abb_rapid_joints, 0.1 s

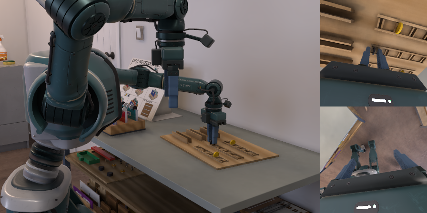R joints -13 134 49 123 -39 87 -124, 290 -200 338, 0 0 -100, 0 -100 0, 110. L joints 70 58 -77 78 -100 85 43, 510 401 32, -1 1 -100, 40 -91 -1, 20. Torso joints 353. Base. Camera 203 -1163 546, 6 97 -23, 100 -6 0
T_ROB_R: MoveAbsJ [-12.7,133.6,48.8,123.2,-39.2,87.3,-123.7], vmax, fine, tool0;
T_ROB_R: g_MoveTo 110.0;
T_ROB_L: MoveAbsJ [70.4,57.5,-76.6,77.7,-99.9,85.1,43.4], vmax, fine, tool0;
T_ROB_L: g_MoveTo 20.5;
Set_torso [353.3];
Set_base [0.0,0.0,0.0];

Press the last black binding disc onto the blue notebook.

T_ROB_L: g_MoveTo 0.5;
